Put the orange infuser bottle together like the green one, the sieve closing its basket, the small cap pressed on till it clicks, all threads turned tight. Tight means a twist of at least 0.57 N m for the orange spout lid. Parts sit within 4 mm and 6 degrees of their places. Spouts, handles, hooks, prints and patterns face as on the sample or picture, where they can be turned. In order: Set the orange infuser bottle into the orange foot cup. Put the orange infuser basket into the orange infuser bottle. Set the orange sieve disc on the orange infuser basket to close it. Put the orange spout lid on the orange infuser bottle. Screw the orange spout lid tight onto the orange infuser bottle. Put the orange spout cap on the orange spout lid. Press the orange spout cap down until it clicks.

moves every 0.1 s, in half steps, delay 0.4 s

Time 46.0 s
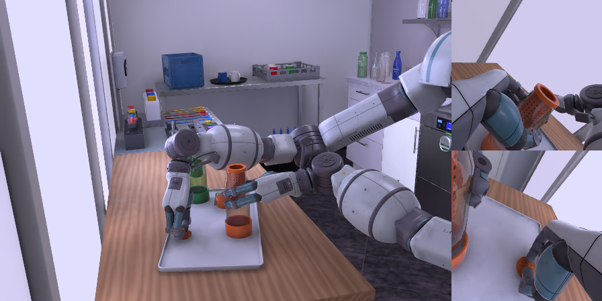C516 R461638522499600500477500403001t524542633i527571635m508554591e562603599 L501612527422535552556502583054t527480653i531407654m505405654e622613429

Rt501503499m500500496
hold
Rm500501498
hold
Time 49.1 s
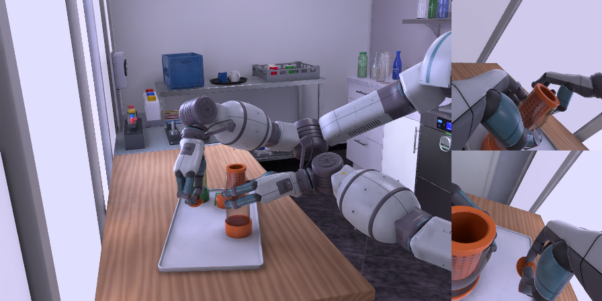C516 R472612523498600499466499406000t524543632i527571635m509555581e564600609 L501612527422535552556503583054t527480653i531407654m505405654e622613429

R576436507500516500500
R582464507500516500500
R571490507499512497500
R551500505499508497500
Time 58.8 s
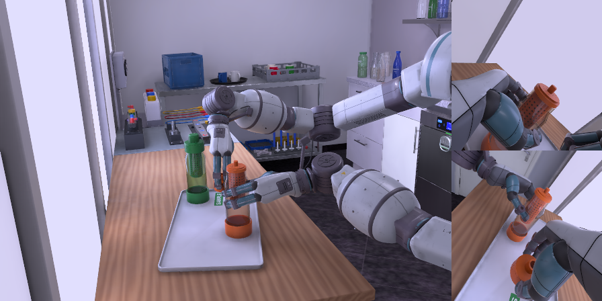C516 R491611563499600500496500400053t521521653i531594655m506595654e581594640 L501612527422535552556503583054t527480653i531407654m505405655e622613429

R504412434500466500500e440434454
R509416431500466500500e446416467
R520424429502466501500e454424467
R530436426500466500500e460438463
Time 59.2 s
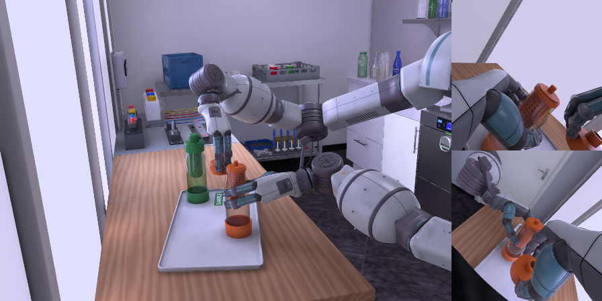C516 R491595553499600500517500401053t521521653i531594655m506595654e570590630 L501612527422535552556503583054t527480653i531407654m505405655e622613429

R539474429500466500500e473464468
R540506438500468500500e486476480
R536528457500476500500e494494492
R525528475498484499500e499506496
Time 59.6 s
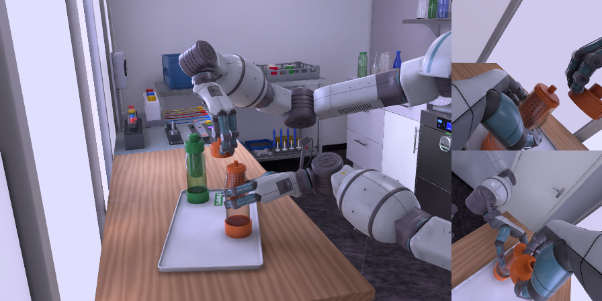C516 R494577536498600501544502410053t522521653i531594655m506595654e557573619 L501612527422535552556503583054t527480653i531407654m505405655e622613429

R512520489
hold
hold
hold
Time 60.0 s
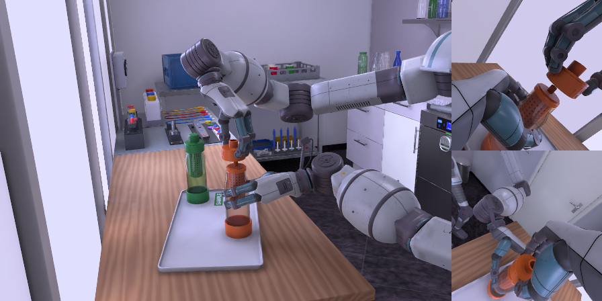C516 R501580526497600501559503419053t522521653i531594655m506595654e555570616 L501612527422535552556503583054t527480653i531407654m505405655e622613429

R499510502499500497500
R499520504 Lt501464491i498524495m501513497
R499526504498500499500
R499522502
R500520500
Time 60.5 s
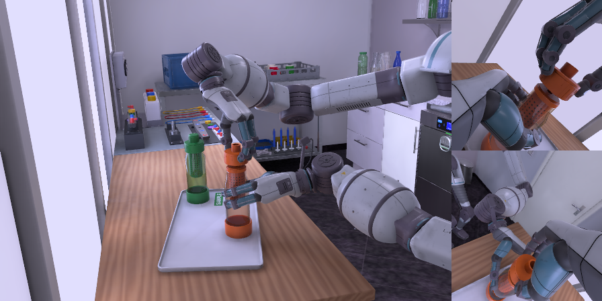C516 R502580526497600500560502420053t522521653i531594655m506595654e555571616 L501612527422535552556503583054t527480653i531407654m505405655e622613429

R500520500
R498520499
R500516500
R500510500
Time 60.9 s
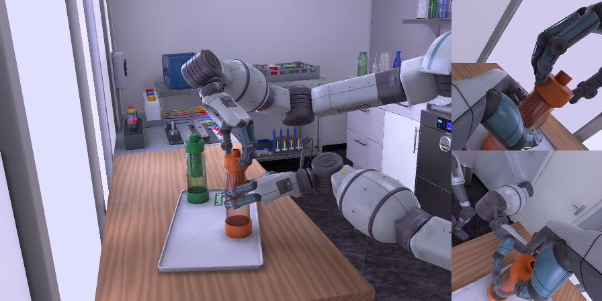C516 R502585526498600499560500420053t522521653i531594655m506595654e556573617 L501612527422535552556503583054t527480653i530407655m505405655e622613429

R500504500
hold
hold
R501504498500530500500
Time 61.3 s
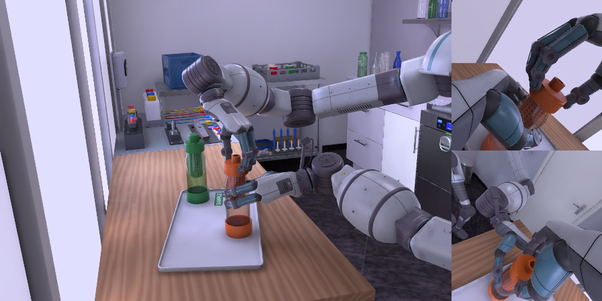C516 R502589526498600499560501420053t522520653i531594655m506595654e557574618 L502612527422535552556503583054t527480653i530407655m505405655e622613429

R501504498500562500500
R502504501500590500500e547492586
R502506501497602501500
R500504500497604501500
R501504498497600503500
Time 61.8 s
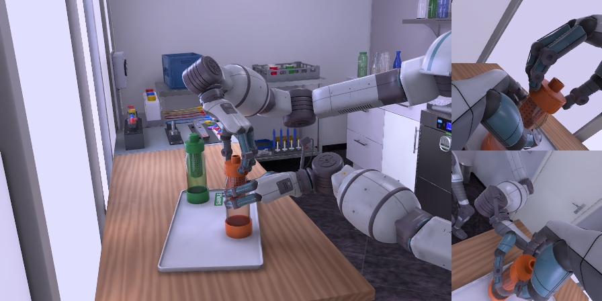C516 R501589526498600499554501416053t522520653i531594655m506594654e557574619 L501612526422534552556503583054t527480653i530407655m505405655e622613429

R499504497497596503500
R499504497497592503500e523494531
R498504499497592501500
R498504499497594501500
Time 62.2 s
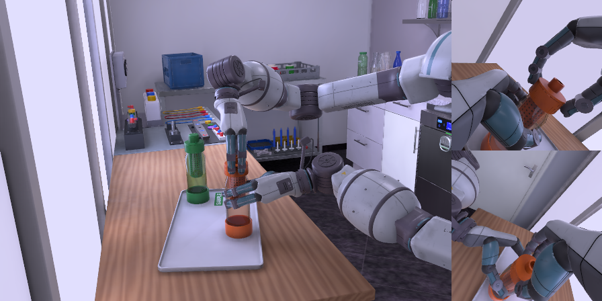C516 R502589526499600500491500400053t522521653i531594655m506595654e566572635 L502612527422534552556503583054t527480653i530407655m505405655e622613429

R498504499499596502500
R498504499499602502500
R498504499499610502500
R498504499501602503500
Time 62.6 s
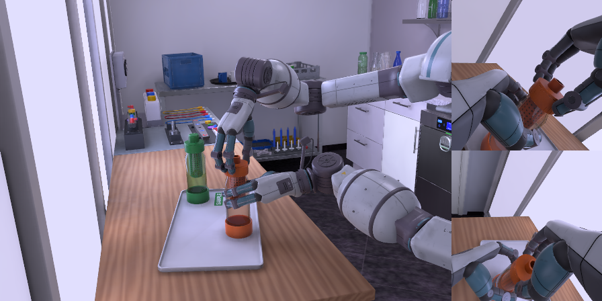C516 R501589526499600500432499426053t522521653i531594655m506595654e571571642 L502612527422534552556503583054t527480653i530407655m505405655e622613429

R498502499501574503500
R498502499504548501500
R499502502502536501500t505537490i498476494e479502463
R499502502502534501500e480486472
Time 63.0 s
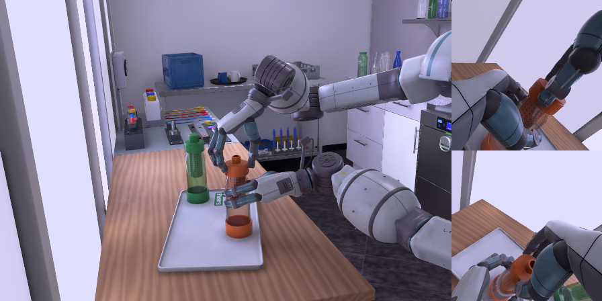C516 R501589526499600498401499488053t522521653i531594655m506595654e566575633 L502612527422534552556503583054t527480653i530407655m505405655e622613429

R500502500502534501500e477450488
R500502500502536501500e475414498
R500502500502536501500e475394504
R499502502500534500500e478394497
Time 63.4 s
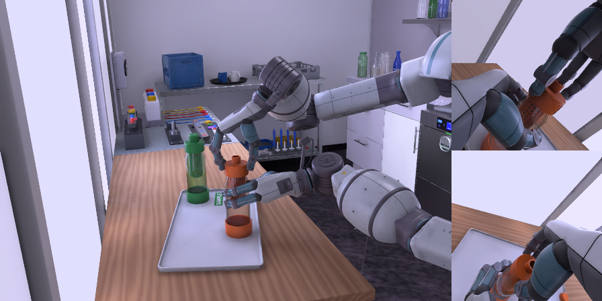C516 R501589525499600499404499528053t522521653i531594655m506595654e560579621 L502612527422534552556503583054t527480653i530407655m505405655e622613429

R499504502500534500500e480402489
R499504502500536500500e484410486
R499502502500532500500e487424483
R499502502500520500500t502536491
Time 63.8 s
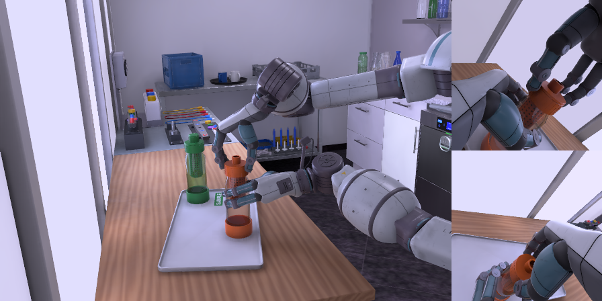C516 R501589525498600500416499554053t524521653i530595655m506595654e554559620 L502612527422534552556503583054t527480653i530407655m505405655e622613429

hold
hold
R500502500502496501500t501533492i499477495m500488497e501490503
R500504500502492501500t500515498i500490499m500495499e502482505
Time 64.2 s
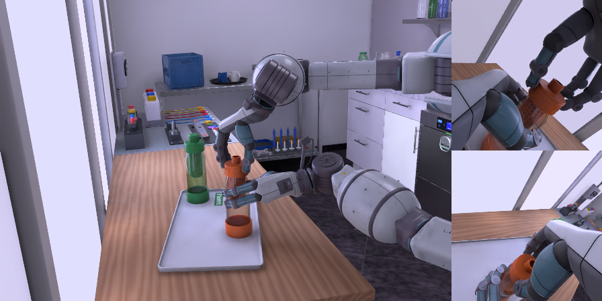C516 R501589526498600499429499570053t524521653i530595655m506595654e552546617 L502612527422534552556503583054t527480653i530407655m505405655e622613429

R500504500502490501500t500499500i500500501m501500500e504482508
R502504501500490500500i500501500m500501500
R500504500500480500500t499500500m500501500e510490520
R500504500500466500500t499500500i500500499m500501500
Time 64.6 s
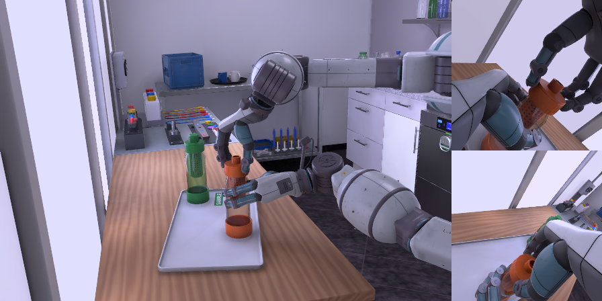C516 R501589526498600499430499572053t524521653i530595655m506594654e551542617 L502612527422535552556503583054t527480653i530407655m505405655e622613429

R503500499500436500500t499499500i500501500m500502500
R504500499501408498500t499495500i500505500m500505500
R504498501500392500500t498496500
R503498503500388500500t498498500
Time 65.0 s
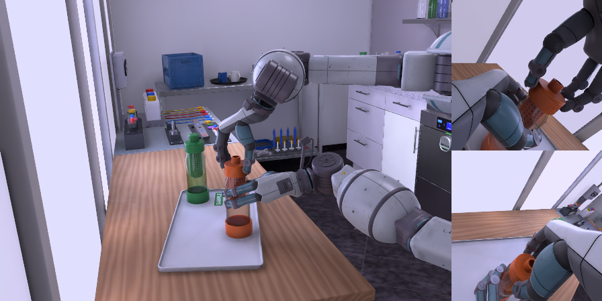C516 R501589526498600500423499564058t525518653i530597655m506596655e553540621 L501612527422535551556503583054t527480653i530407655m505405655e622613429

R501498503497394501500t498501500i499500500m500501500
R499498502497402501500i500498500m500499500
R499498502498410499500t499501500e539500547
R500496500498416499500i500498500
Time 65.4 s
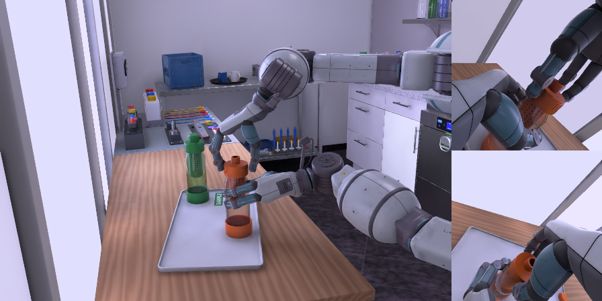C516 R501590526499600501400499506066t524515653i530602655m506600655e563541638 L501612527422535552556503583054t527480653i530407655m505405655e622613429

R500498500496420499500i500498500
R499498502496420499500i500499500
R497500501498420499500
R498498499498422499500e485502482
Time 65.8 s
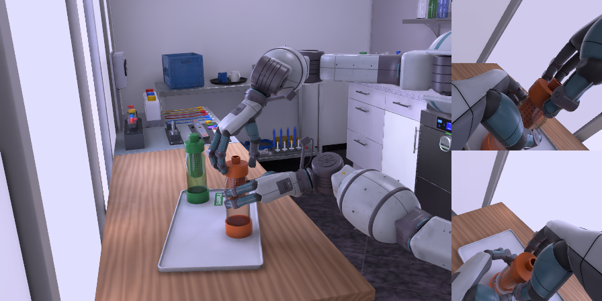C516 R502589526498600501414499448065t522516653i530601655m506600655e570542646 L501612527422535552556503583054t527480653i530407655m505405655e622613429

R498500499501420498500
R498498499501414498500
R500502500501408498500
R497500501501402498500
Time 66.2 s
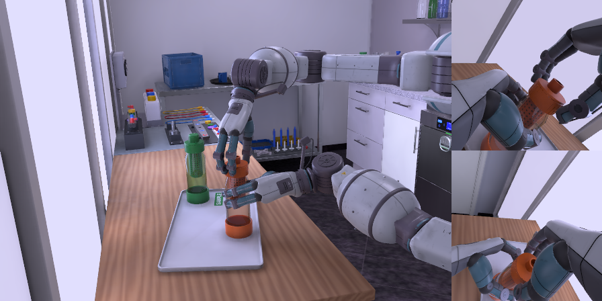C516 R502589527497600500461499408064t522516653i530600655m506600655e571543647 L501612527422535551556503583054t527480653i530407655m505405655e622613429

R498500499503398499500
R499500497503424499500
hold
hold
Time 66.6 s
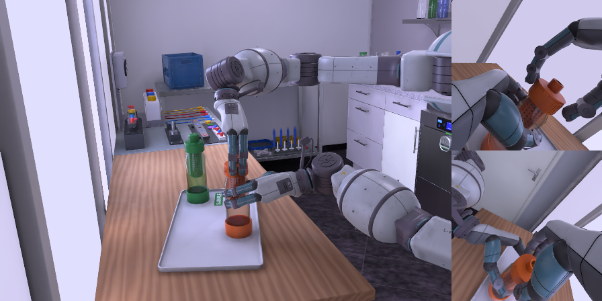C516 R501589527497600499521499402064t522516653i530600655m506600655e563546637 L501612527422535552556503583054t527480653i530407655m505405655e622613429

R501498503503500499500
hold
hold
hold
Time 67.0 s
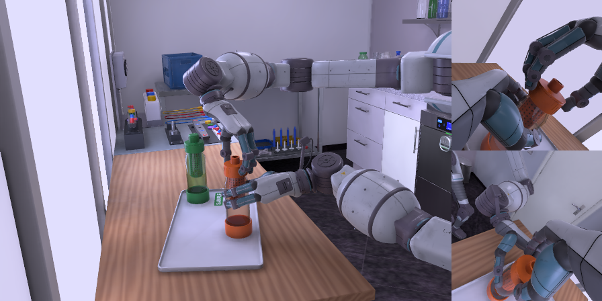C516 R501589526497600498560500420064t522516653i530600655m506600655e557547628 L501612526422534552556503583054t528480653i530407655m505405655e622613429

hold
R500500500500502500500t500503500i500497500m500497500
R500500500500506500500t500505500i500495500m500495500
R500502500500508500500i500495500m500495500
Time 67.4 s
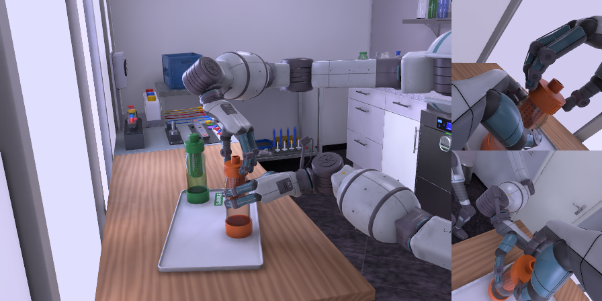C516 R501589526498600499560500420064t522516653i530600655m506600655e557547627 L501612527422535552556503583054t527480653i530407655m505405655e622613429

R500502500500510500500t500499500i500495500m500495500
R500500500500518500500t500499500i500495500m500499500
R500500500500532500500t500506499i500496499m500498499e518492529
R500502500500562500500t502522497i500489498m500494498
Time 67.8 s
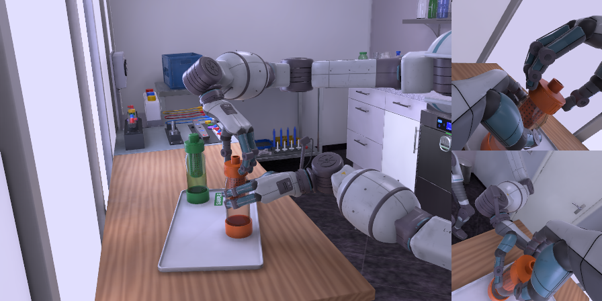C516 R501589526498600499557501418058t522518653i530596655m506596655e557547628 L501612527422535552556503583054t527480653i530407655m505405655e622613429

R500502500497588501500t503535493i499482496m500489497
R500500500497594501500t503537491i499479495m500487497
R500500500497588501500t503537491i499477495m501485497e544484557
R499500497497582501500
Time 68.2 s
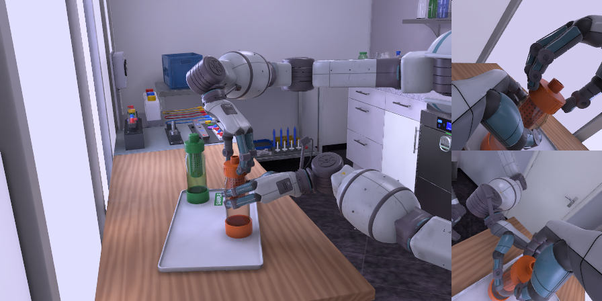C516 R501589526498600500547501412056t521518653i530593655m506595655e559547631 L501612527422534552556503583054t527480653i530407655m505405655e622613429

R499500497497580503500
R499502497497580503500m500485496
R498502499497580501500
R498502499499580502500
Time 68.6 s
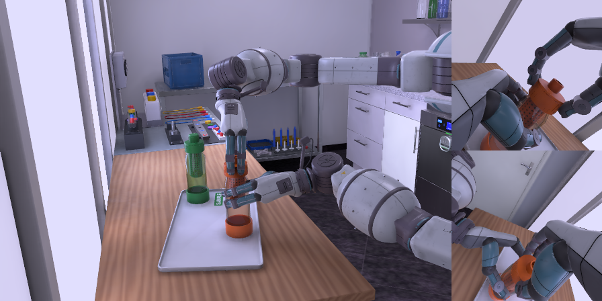C516 R501589526499600500481500402052t521522653i530593654m506595655e569544645 L501612527422535552556503583054t527480653i530407655m505405655e622613429

R496502499499580502500
R496502499499582502500
R496502499499590502500
R496502499499598502500e453498440
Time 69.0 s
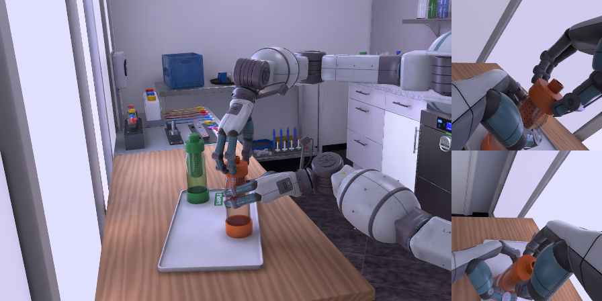C516 R501589526499600500432499426052t522522653i530593655m505595655e571543647 L501612527422535552556503583054t527480653i530407655m506405655e622613429

R496502499499608502500
R496502501501614503500e435498404
R496502501502614501500
R498504499503608499500e442476396 Li500523494m499512497
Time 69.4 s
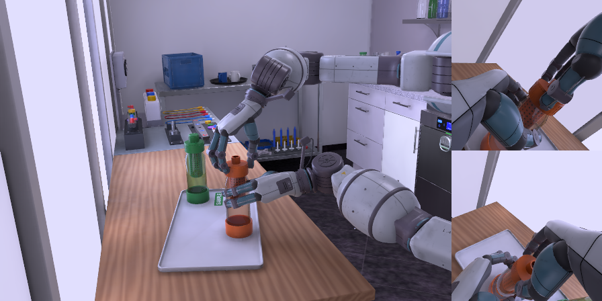C516 R501589525499600499402499478052t522522653i530593655m505595655e565544640 L502612527422535552556503583054t527480653i530407655m506405655e622613429

R498502499504576499500e462464426
hold
R501500503502508501500
hold
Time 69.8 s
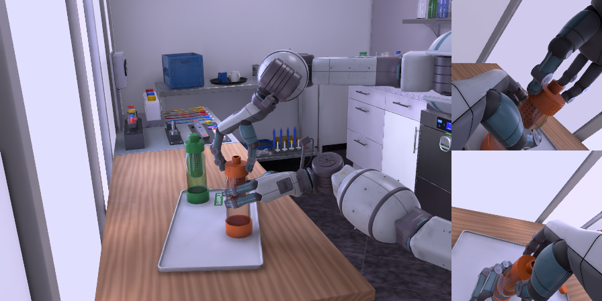C516 R500590525499600498415500553052t522522653i530593655m505595655e553543621 L502612527422534552556503583054t527480653i530407655m506405655e622613429

hold
hold
R501502498503496499500t502531493i499480496m501487497e500490500
R502502501503494499500t501513498i500492499m500495499e501484503
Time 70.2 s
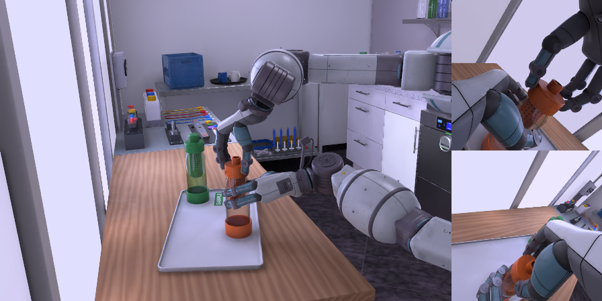C516 R500590525498600499431499572052t522521653i530592655m505595655e551540617 L501612527422534552556503583054t527480653i531407655m504405655e622613429

R502502501502492501500t500499500i500501500m499500500e504482508
R502502501500488500500m500501500e506482508
R502502501500480500500t499500500m500501500
R503502499501466498500t498500500i500500499m500501500
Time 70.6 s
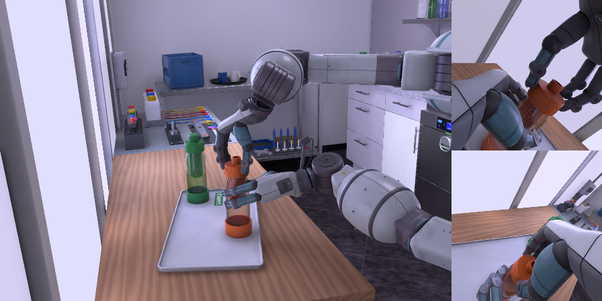C516 R500590525498600499430499571052t522521653i530593655m505595655e551538617 L501612527422534552556503583054t527480653i531407654m504405655e622613429

R503502499501436498500t498499500i500501500m500502500
R504500499501408498500t498495500i500505500m500506500
R506500502500390500500i500505500m501505500
R506500502500386500500t499498500i499504500m501502500
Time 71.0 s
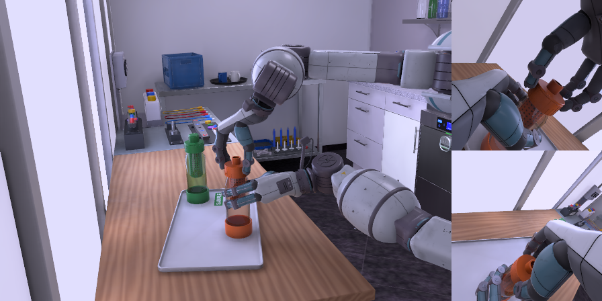C516 R500590525498600500423499564056t523519653i530595655m505596655e553536620 L501612527422535552556503583054t527480653i531407654m504405655e622613429

R504498501498394499500i499501500
R502498501496402499500t500501500e553502567
R502498501496408499500t500501500i500499500m500499500
R502498501496414501500t500501500
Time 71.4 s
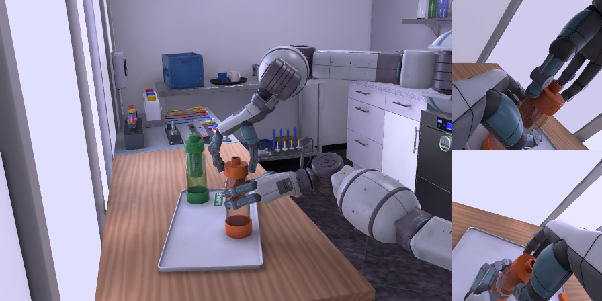C516 R501590525499600501400498506066t522515653i530600655m505601655e563538637 L501612527422535552556503583054t527480653i531407654m504405655e622613429

R501502503498420499500
R499498502498424499500
R499498502498424499500
R499498502498422499500
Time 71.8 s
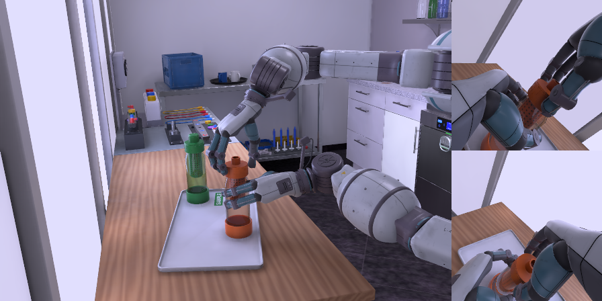C516 R501589525498600501414499449065t521515653i529600655m506601655e570539646 L501612526422535552556503583054t527480653i531407654m504405655e622612429

R499498502499422497500e480504478
R499498502499418497500
R497498501499414497500
R496496501499408497500e452506437
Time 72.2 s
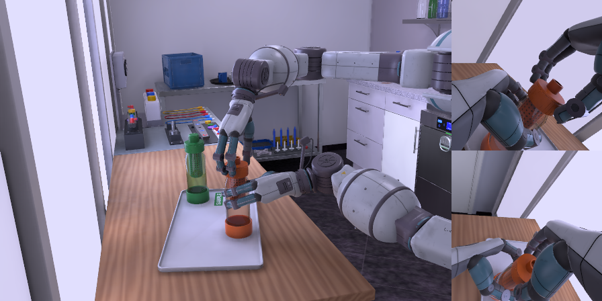C516 R502590526497600501453500412064t521516653i530600655m506600655e572540647 L501612527422535552556503583054t527480653i531407654m504405655e622612429

R496500501501400498500
R496498501500412500500
R496498499501448498500
hold
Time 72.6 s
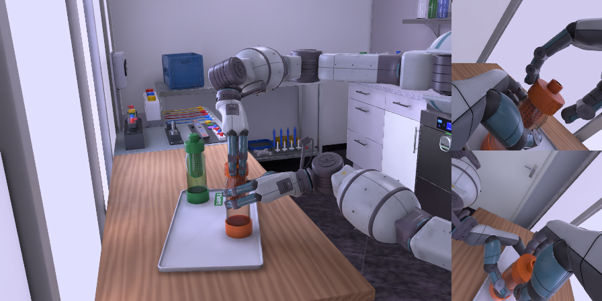C516 R502589527497600500515500401064t521516653i530600655m506600655e564542638 L501612527422535552556503583054t527480653i531407654m504405655e622613429

hold
hold
R501500498
hold
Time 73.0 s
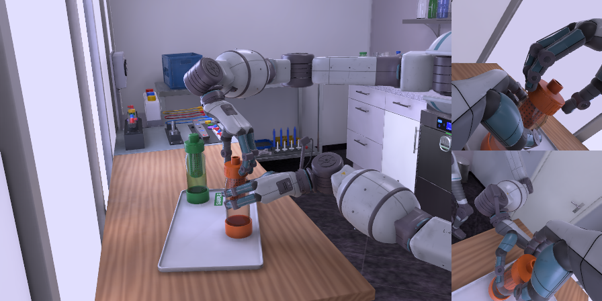C516 R501589527498600499559500419064t521516653i530600655m506600655e558543629 L501612526422535552556503583054t527480653i531407654m504405655e622613429

Rt500501500i500499500m500498500
R500500500500502500500t500505500i500495500m500495500
R500500500499506502500m500495500
R500500500499508502500t500505500i500495500m500499500
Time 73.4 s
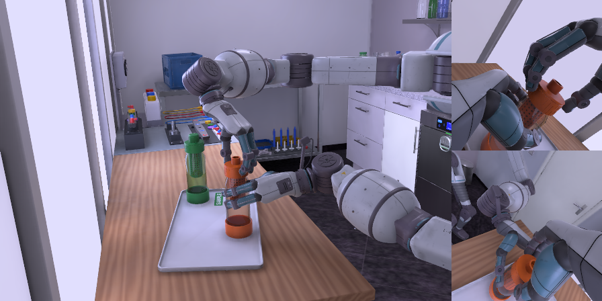C516 R501589527498600499560501420064t521516653i530600655m506600655e557543628 L501612527422535552556503583054t527480653i531407654m504405655e622613429

R499500502500510500500t500500499i500499500m500499500
R499500502500518500500t501512499i500493499m500495499e509494516
R500500500500528500500t503526495i500484497m500490497
R500500500498540499500t504537491i500476495m500486496
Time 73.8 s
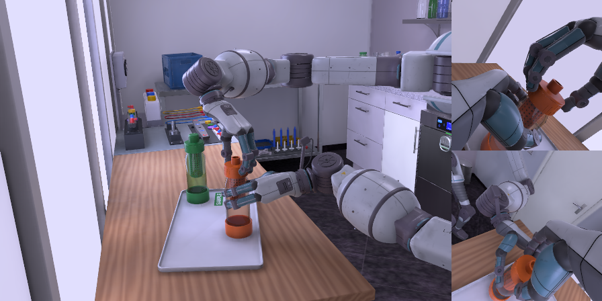C516 R501589527497600499558501418058t521518653i530596655m506597655e558543629 L501612527422535552556503583054t527480653i531407654m504405655e622613429

R503500499498552499500i499477495
R503500499497568501500t503536491i499475494m501485496e540490556
R503500499499580502500
R503500499497584501500
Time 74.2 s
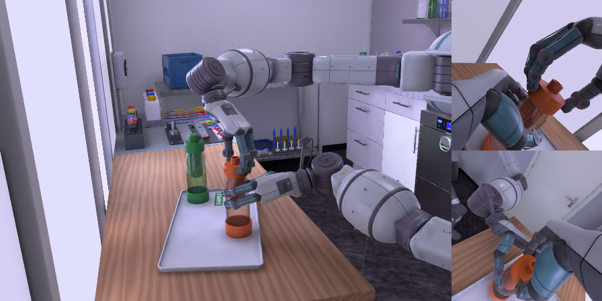C516 R501589527498600500545501411054t521521653i530595654m506597654e560543633 L501612527422535552556503583054t527480653i531407654m504405655e622613429

R501502496497582501500
R501502498497578501500
R501502498497576501500e520488522
R499502497497574501500
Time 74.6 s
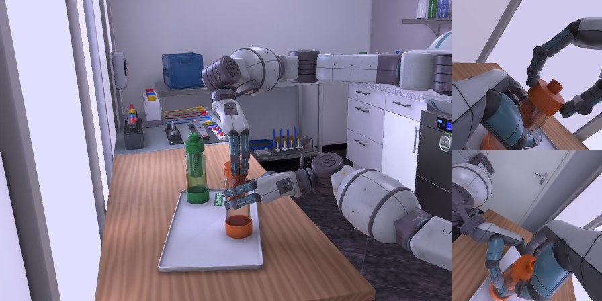C516 R502589527498600501498501400053t521522653i531594654m506597654e568541643 L501612527422535552556503583054t527480653i531407654m504405655e622613429

R499502497499574504500
R499502497499576502500
R499502497499582502500
R497502497499586502500
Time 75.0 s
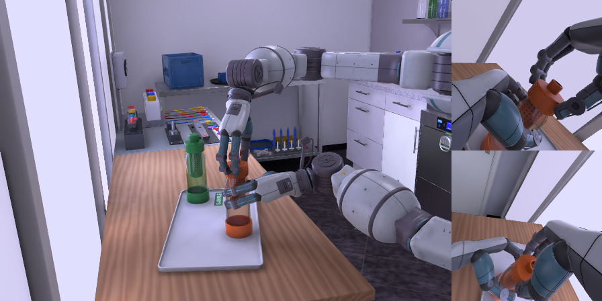C516 R502589526499600500446499416053t521522653i531594654m506597654e572539648 L501612527422535552556503583054t527480653i531407654m504405655e622613429

R497502497501594503500
R497502497501600503500
R497502497501608503500t505535491i498476495e437492411
R494502498501610503500
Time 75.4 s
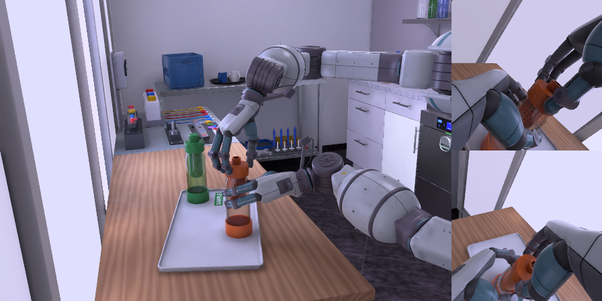C516 R502589525499600499414499449053t521522653i531594654m506597654e570539646 L502612527422535552556503583054t527480653i531407654m504405655e622613429

R496502499504598501500
R497502501504578501500e458498420
R499502504504548499500t513537491
R498502506504522501500 Li498519496m501512497
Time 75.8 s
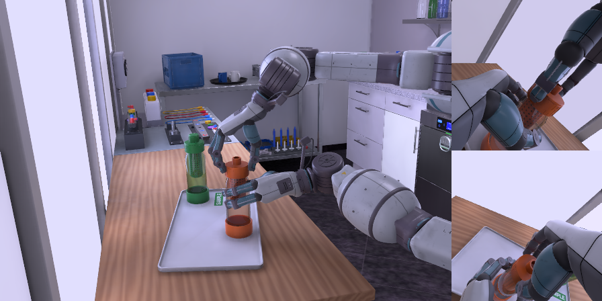C516 R501590525499600498403499525053t519522653i531594654m506597654e558538629 L502612527422534552556503583053t526480653i531407654m504405655e622613429

R497502508504508501500
hold
hold
R494502504504512501500e495490490
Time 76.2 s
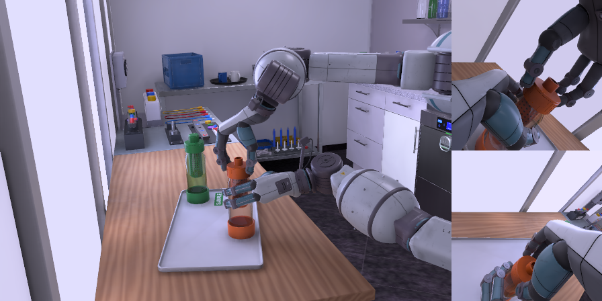C516 R501590524499600498423501564054t519519653i531591654m506594654e552538619 L501612527422534553557503582044t526474652i531412654m505407655e622612429

R494502506504528501500e489478475
R494502506504538501500t511539491i498480495m500488497e486470466
R492502504503540503500e486468461
R492504506503530503500
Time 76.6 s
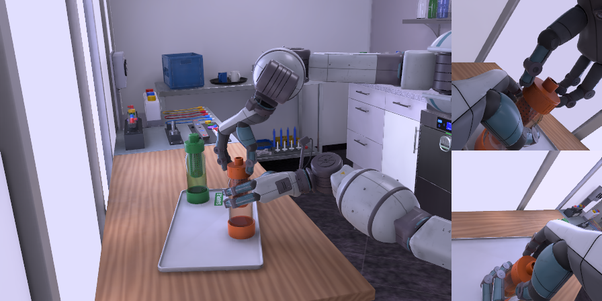C516 R501590524499600498424501565054t519519653i531591654m506594654e552538618 L501612527422534553557503582045t526474652i530412654m505407655e622612429

Rt514540490 Lt502473493m500511497
R495500509504508501500t511541490i499484496
hold
R496502507
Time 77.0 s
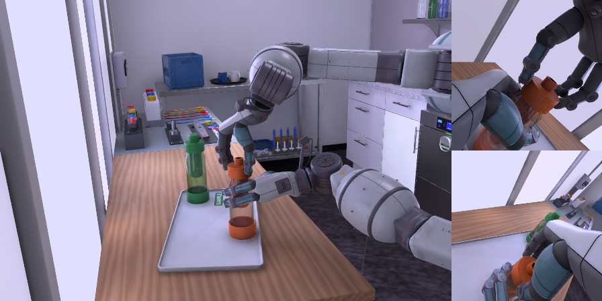C516 R501590524499600498441501580053t519519653i530590654m506594654e550533612 L501612528423535553557503582040t526472652i530414654m505408654e621613429

Re499492496
R494502506504520501500e496474482
R494502506504544501500e490456461
R494502506504544501500e491458463
